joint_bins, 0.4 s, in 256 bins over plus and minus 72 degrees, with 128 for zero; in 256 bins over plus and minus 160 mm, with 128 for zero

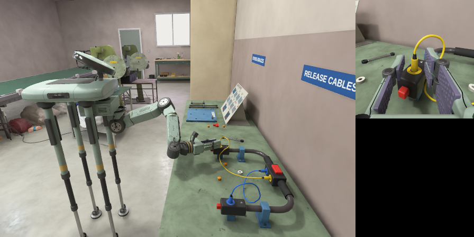R joints 1 113 113 97 150 105 -116, 835 -295 110, 95 32 -2, 32 -95 1, 35. Torso joints 544. Base. Camera 605 -1258 633, 2 93 -36, 100 -3 -2

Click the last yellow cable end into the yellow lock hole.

108 132 86 139 98 114 162 75 128 128 128 128
